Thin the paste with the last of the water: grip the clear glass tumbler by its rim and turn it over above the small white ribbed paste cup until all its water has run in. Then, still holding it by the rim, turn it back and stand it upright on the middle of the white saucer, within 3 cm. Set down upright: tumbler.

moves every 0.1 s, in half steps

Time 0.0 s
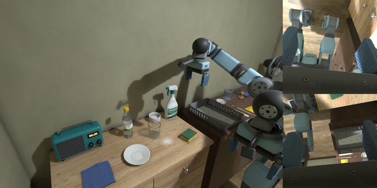C526 R569575439500600500450500586094e618548524 L575594328500600500450500586094e644556256

hold
R496504500501502502500
R491508499501508504500
R483516500504516505500
R472524500505524507500
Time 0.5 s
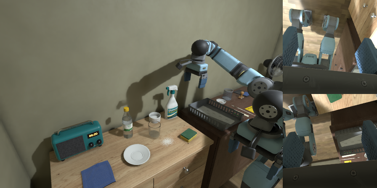C526 R566578439497600502458497591094e618547523 L575594328500600500450500586094e644556256

R463530500506530509500
R459532499508534510500
R459534499509534511500
R460534501507534512500
R460534501507534512500
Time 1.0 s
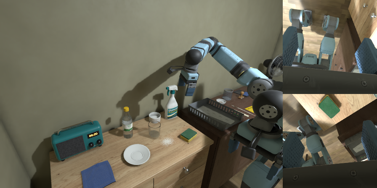C526 R555588439489599512490487599094e615539518 L575594328500600500450500586094e644556256

R460536501508534510500e481464469
R460536501508534510500e478466466
R460536501507534512500e474472467
R458536504507534512500
R460538503507534512500
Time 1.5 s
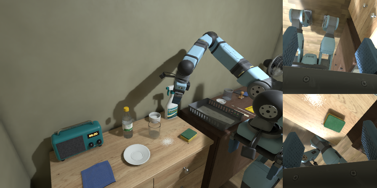C526 R543598439485596524525480595094e608531509 L575594328500600500450500586094e644555256

R460538503507534512500
R462536502508532510500
R462536502508534510500
R462538502507534512500
R462538502507534512500
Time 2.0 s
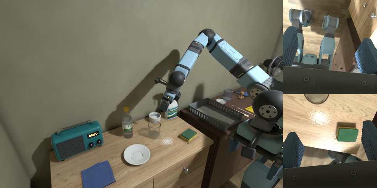C526 R533609440485592536556478580094e597526496 L575594328500600500450500586094e644556256

R465536503508534510500
R465536503508532510500
R467536503507532512500
R469536504507534512500
R469536504507534512489
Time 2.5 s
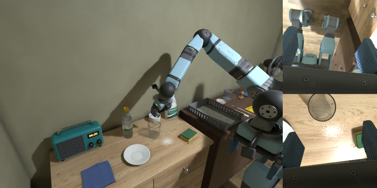C526 R523619441490588547581480555094e586525483 L575594328500600500450500586094e644556256

R468538502508534510500
R470536501508534510479e460530471
R473536502507534512500e463538483
R474538506507534512489e465530473
R475536503508532510500e469524465
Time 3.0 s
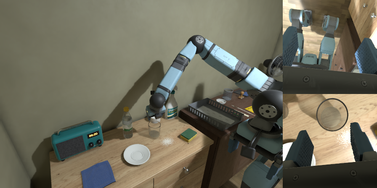C526 R515629442498583556596486523061e576532473 L575594328500600500450500586094e644556256

R477534501508532510489e468536479
R478534500507534512500e469542487
R480536504507534512500
R484532502508532510500
R485528500508530510500
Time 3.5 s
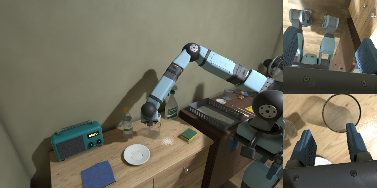C526 R510639442509579561599496490050e567541466 L575594328500600500450500586094e644556256

R489524500506524509500
R494516500502516506500
R496508501501510504500
hold
hold
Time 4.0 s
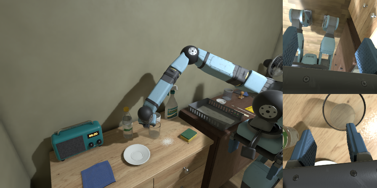C526 R508642442513578562598500479050e565544462 L575594328500600500450500586094e644556256

hold
R501500502
R502502510
R505504522504500499500
R505508535512500497500
R506512543520500496500
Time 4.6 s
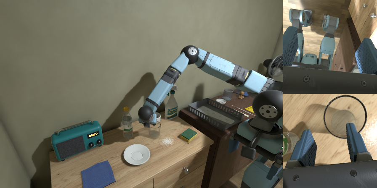C526 R509643447514575565598500479050e565544463 L575594328500600500450500586094e644556256

R506516543526500494500
R504518537526500494500e487526490
R506524532522500495500e488536507
R507530527514500497500e489532504
R503528518507500497500e490524497
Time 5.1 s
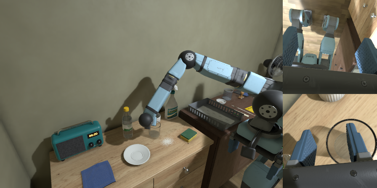C526 R511649457517560578598500479050e562551461 L575594328500600500450500586094e644556256

R501524508502500499460e494516496
R501520502500498500460e497510497
R501514502500498500460
R500506500500500500460
R500502500500500500478
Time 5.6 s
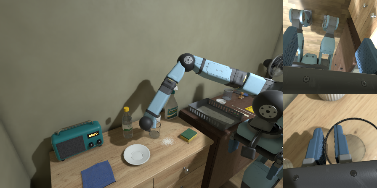C526 R511653458517558579598500479016e560554460 L575594328500600500450500586094e644556256

hold
hold
hold
hold
hold
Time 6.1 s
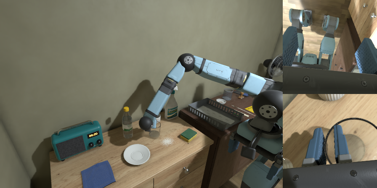C526 R511653458517559579598499479016e560554460 L575594328500600500450500586094e644556256

hold
hold
hold
hold
hold
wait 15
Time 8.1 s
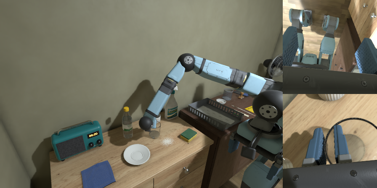C526 R511653458517559579598499479016e560554460 L575594328500600500450500586094e644556256

R501490502
R501478504501500504500
R502468510504496509500
R502462516507492517500
R501464523507488523500
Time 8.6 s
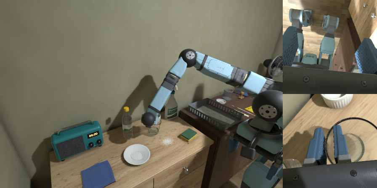C526 R511646461508557582598510484014e563549463 L575594328500600500450500586094e644556256

R500472526507484527500
R499480530508484531500
R499484535506484532500
R499486539504484531500
R498488544504482531500
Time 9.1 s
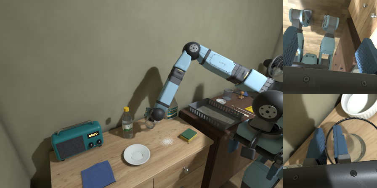C526 R510642471477550583592540501014e569541470 L575594328500600500450500586094e644556256

R495490545502482532500
R491490547500484532500
R487490548500484532500
R485492547500484532500
R483494543500486526500
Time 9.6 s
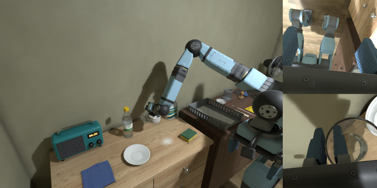C526 R507639484450539577574566514014e576539480 L575594328500600500450500586094e644556256

R484494535500490522500
R486494523498492516500
R491496515497494510500
hold
R501498502501500502500
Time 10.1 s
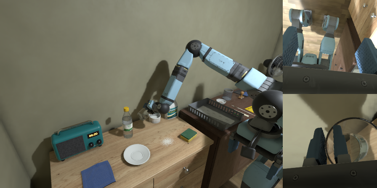C526 R504639489442535574566573517014e578540485 L575594328500600500450500586094e644556256

hold
hold
R503498501500500506500
R506498504498500512500
R513500510497498519500
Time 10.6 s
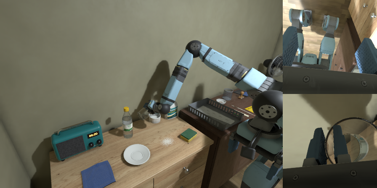C526 R505639490440531574561578517014e578541486 L575594328500600500450500586094e644556256

R519500514495496526500
R520502518494496528500
R519500516493498526500
R518498512495500526500
R516498509497500525500
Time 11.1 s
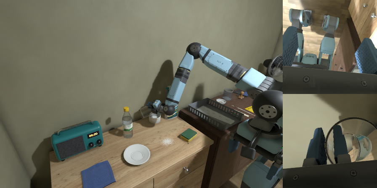C526 R510639494432519571539591513014e582545494 L575594328500600500450500586094e644556256

R515498505498500522500
R516498502498502522500e492506497
R516500502496502523500e482498477
R515498500496500523500e480496471
R516498502496502523500e480498471
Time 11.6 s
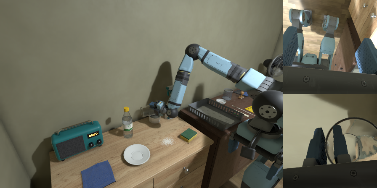C526 R514639495430506571518598510014e579546492 L575594328500600500450500586094e644556256

R516496502497502525500e477502470
R516496502499502524500e477504468
R515496500498502522500e478502468
R515498500496500523500e479504470
R516498502497500525500e479506470
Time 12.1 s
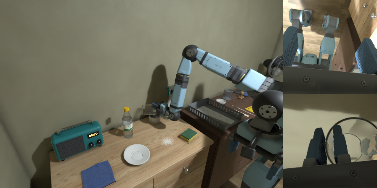C526 R519639495431492572496600507014e573546484 L575594328500600500450500586094e644556256

R517498500497502529500e477514470
R518498497497504531500e476520473
R518498497497504529500e479518474
R518498497498502527500e481518473
R514498497498500522500e485514478
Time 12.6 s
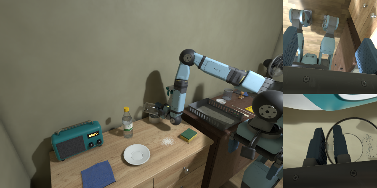C526 R524639495436476573470595505014e567551476 L575594328500600500450500586094e644556256

R508500499500500515500e487512484
Re494504491
R502498499499500503500
hold
hold
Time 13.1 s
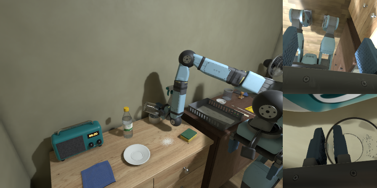C526 R524638494438474574466594504014e566552473 L575594328500600500450500586094e644556256

hold
hold
R496498500501500497500
R493496499501500491500
R488494498501498482500
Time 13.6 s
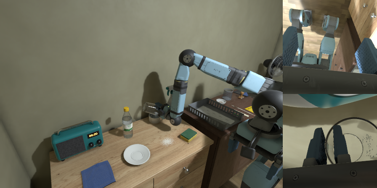C526 R523638494436477573471596505014e566551473 L575594328500600500450500586094e644556256

R482492499502498473500
R478490498504496468500
R477490496504492466500
R477490490504488468500e517462500
R477490481505484470500e522466511
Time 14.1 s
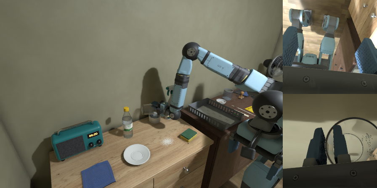C526 R517636493426496567502600508014e569541469 L575594328500600500450500586094e644556256

R476492467506482472500e521470515
R475492450508480471500e518474508
R476494434508480473500e516478507
R473496422509478475500e516488517
R470498411509478475500e510492513
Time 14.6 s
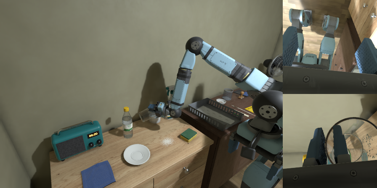C526 R510635475416514552527594520014e574534472 L575594328500600500450500586094e644556256

R471498402511478474500e505496507
R469498396512478476500e500504504
R469500396512480476500e494506496
R469500396514480475500e491512499
R468498399514478477500e490520502
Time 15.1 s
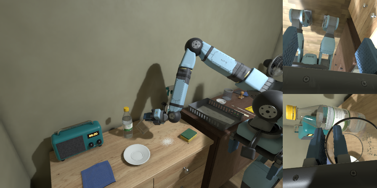C526 R501635446412530538544581538014e573536471 L575594328500600500450500586094e644556256

R470500409516478476500e488518498
R468500416517478478500e486512486
R469498424517478478500e488512486
R473498433520478479500e490506480
R475500443520478479500e490510485
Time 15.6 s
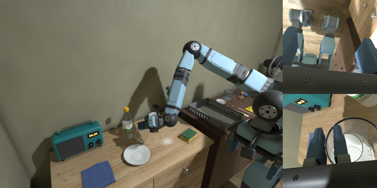C526 R493635425414543526549561562014e569539467 L575594328500600500450500586094e644556256

R476500447521480478500e489516494
R478502455522480480500e490514491
R480504461523478482500e491512489
R484504465524478484500e490510487
R485504467524478484500e490502476
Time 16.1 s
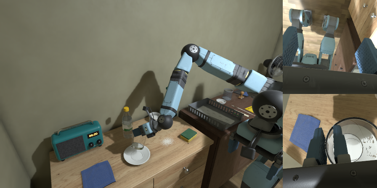C526 R487637413418553520544536582014e566542464 L575594328500600500450500586094e644556256

R486508471526480485500e490506480
R489510472526480485500e489512483
R491514473526478485500e488518487
R493516471525478488500e489516483
R496518474524480490500e487516479
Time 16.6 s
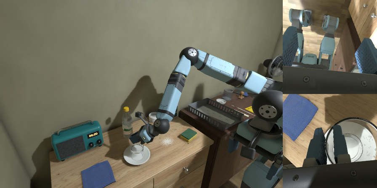C526 R484641405422559518528509595014e563546458 L575594328500600500450500586094e644556256

R498516473524482490500e488518481
R501514480519488493500e491514482
R501508487512492497500
R501502493
R501500497502498499500
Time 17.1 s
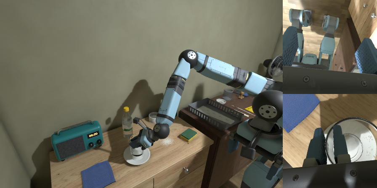C526 R484644401422560519520496598014e561548454 L575594328500600500450500586094e644556256

hold
hold
hold
R503508501
R504518500
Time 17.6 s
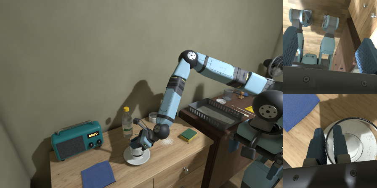C526 R484646401422560518520495598014e561549454 L575594328500600500450500586094e644556256

R504524500501500502500
R503524501
R503520501
R500512500
R500510500
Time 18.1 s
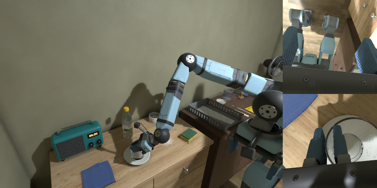C526 R485651402422560518520496598014e559552452 L575594328500600500450500586094e644556256

R502508499
R502504499
hold
hold
R500504500500502500536
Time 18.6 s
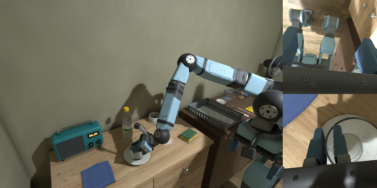C526 R485652401422560519520495598014e559553451 L575594328500600500450500586094e644556256

hold
hold
hold
hold
R502486499
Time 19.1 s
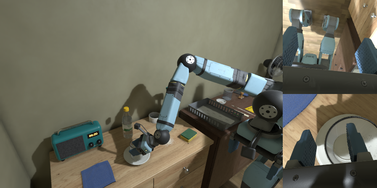C526 R485652401422560519520495598050e559553451 L575594328500600500450500586094e644556256

R502468499
R506442500
R514420498499500498540e525454531
R530408494500500500540e528460549
R546410490500500500540e529470557
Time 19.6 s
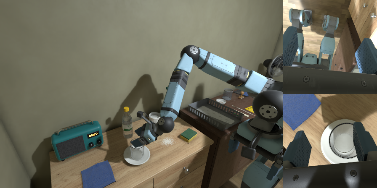C526 R490632400422560519520495598080e564543458 L575594328500600500450500586094e644556256

R559426487500500500525e529468544
R566440486e526466528
R556460488
R539478491
R519492494
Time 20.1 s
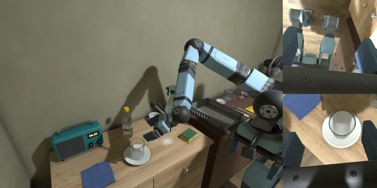C526 R504620397422560519520495598094e570536466 L575594328500600500450500586094e644556256

hold
hold
hold
R500500500
hold
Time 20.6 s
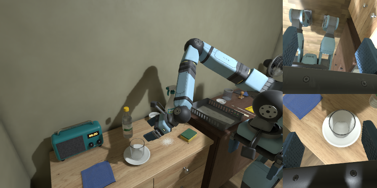C526 R504620397422560519520495598094e570536466 L575594328500600500450500586094e644556256

hold
hold
hold
hold
hold
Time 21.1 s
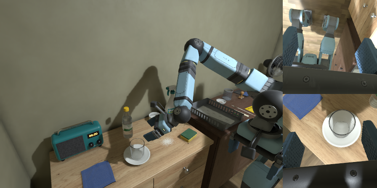C526 R504620397422560519520495598094e570536466 L575594328500600500450500586094e644556256

hold
hold
hold
hold
hold
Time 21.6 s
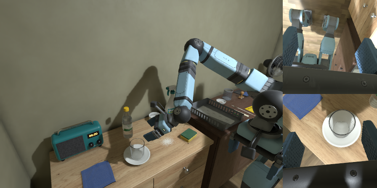C526 R504620397422560519520495598094e570536466 L575594328500600500450500586094e644556256

done
